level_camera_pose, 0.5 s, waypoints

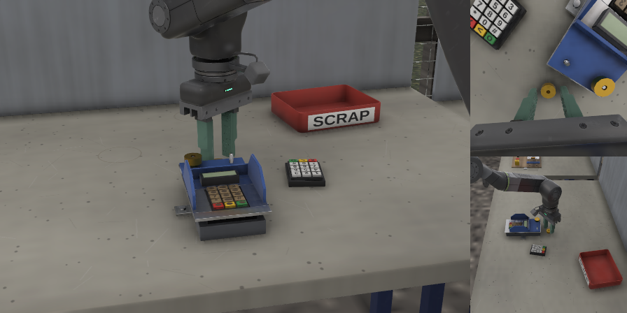R -32 361 896, 0 100 0, -66 0 -75, 38. Base. Camera 390, -1 38 93, 100 1 0
R492590474500600500434500425038 B500500500

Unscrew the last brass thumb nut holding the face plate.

R490576470500600500401500486038
